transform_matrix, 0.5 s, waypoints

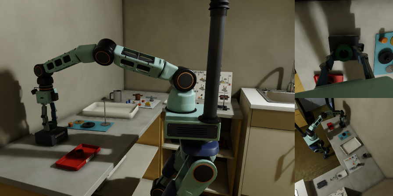R 700 0 98, 0 0 -100, 4 -100 0, 68. Camera 81 944 494, 11 -96 -24, -99 -12 1
matrix: 0.999 0.042 -0.005 0.700 0.042 -0.999 -0.004 0.000 -0.005 0.004 -1.000 0.098; gripper: 0.068

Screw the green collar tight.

matrix: 0.434 0.901 -0.005 0.700 0.901 -0.434 -0.003 0.000 -0.005 -0.003 -1.000 0.100
